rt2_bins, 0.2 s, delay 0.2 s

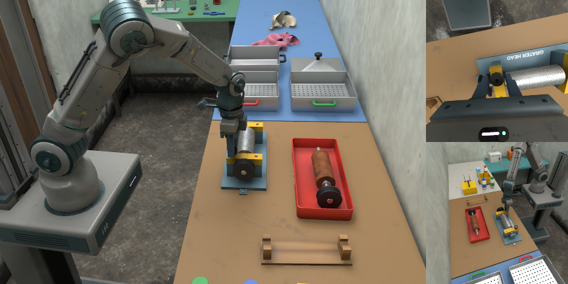R 466 247 960, 1 0 -100, 1 100 0, 39. Camera 646 -730 1647, -20 81 -55, 98 20 -5

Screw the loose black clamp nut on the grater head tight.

0 128 128 128 128 128 133 166
